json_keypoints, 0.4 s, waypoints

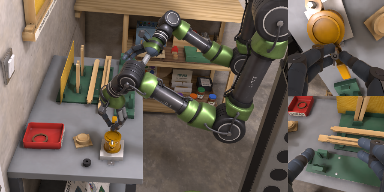R 508 -82 182, 70 32 -64, 41 -91 0, 70, tips 0 -44 146, 12 43 146, -12 42 147. L 506 194 92, -6 -2 -100, 95 -31 -5, 5, tips 0 13 145, 12 -9 146, -12 -10 147. Base. Camera 301 1189 920, 9 -82 -57, -98 -16 8
{"right": {"points": [424.2, -120.3, 258.7, 489.6, -41.3, 181.9, 526.7, -122.8, 181.9], "thumb": [0.0, -44.0, 145.7], "index": [11.5, 42.7, 146.5], "middle": [-11.5, 42.5, 146.5]}, "left": {"points": [512.5, 196.3, 212.3, 517.8, 190.2, 91.9, 493.9, 197.9, 93.1], "thumb": [0.0, 13.0, 144.7], "index": [11.5, -8.9, 146.1], "middle": [-11.5, -9.8, 146.7]}, "base": [0.0, 0.0, 0.000]}

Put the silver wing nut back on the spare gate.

{"right": {"points": [424.6, -120.0, 258.6, 489.9, -40.9, 181.8, 527.1, -122.6, 181.7], "thumb": [0.0, -44.6, 145.7], "index": [11.5, 43.3, 146.4], "middle": [-11.5, 42.8, 146.5]}, "left": {"points": [512.9, 196.6, 211.1, 527.7, 187.4, 90.2, 485.0, 201.3, 92.3], "thumb": [0.0, 23.5, 145.1], "index": [11.5, -21.8, 146.6], "middle": [-11.5, -23.0, 146.7]}, "base": [0.1, 0.1, 0.000]}
